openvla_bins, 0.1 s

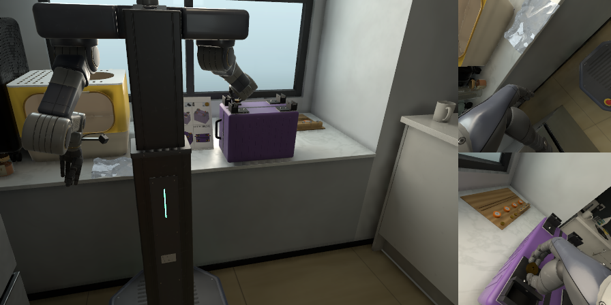R 41 -283 1678, -4 90 44, 94 -12 33, 19, tips 13 29 124, 23 62 125, 6 63 124, -10 41 57, -21 41 52. L -566 108 1127, -16 98 -10, 30 -5 -95, 96, tips 15 12 123, 21 -106 124, 4 -106 125, -13 -107 122, -28 -104 102. Base. Camera 1392, 3 -91 -41

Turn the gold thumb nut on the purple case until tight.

127 128 128 127 156 140 10 128 128 128 128 128 128 128 128 128 128 128 128 128 128 128 128 128 128 128 128 128 255 128 128 128 128 128 128 128 128 128 128 128 128 128 128 128 128 128 128
